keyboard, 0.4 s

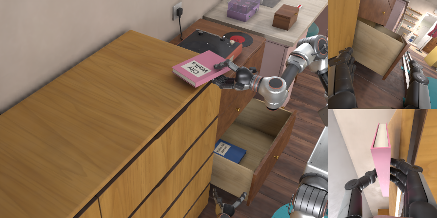R 204 857 1246, -85 -1 53, 0 100 1, 16, tips 0 -13 141, 23 21 147, 0 21 147, -23 20 146. L 329 1589 1213, 32 7 94, 90 -33 -28, 126, tips 0 76 145, 23 -74 147, 0 -74 147, -23 -74 147. Base. Camera 1796, 0 65 76, 100 0 0

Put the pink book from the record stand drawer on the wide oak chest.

R> a1 s2 x15
